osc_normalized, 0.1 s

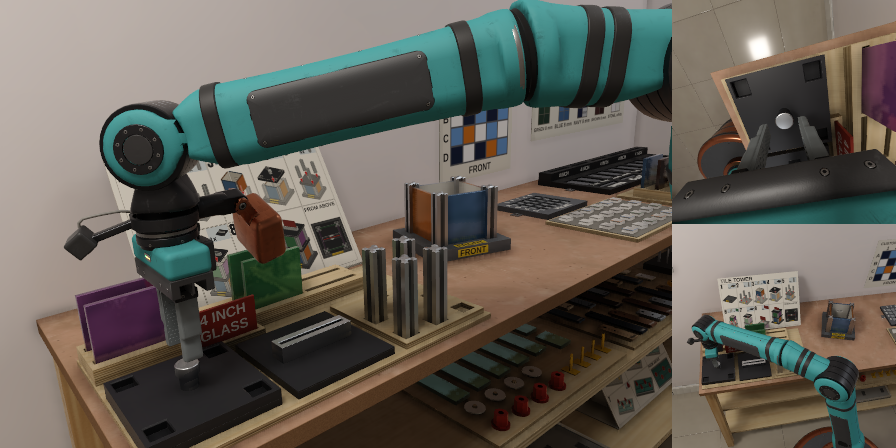R 392 626 88, 0 0 -100, 98 18 0, 40. Base. Camera -189 709 371, 87 -42 -27, -45 -89 -5

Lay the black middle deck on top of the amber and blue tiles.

[0.002, -0.004, -0.028, 0.000, 0.000, 0.000, 0.28, 0.000, 0.000, 0.000]
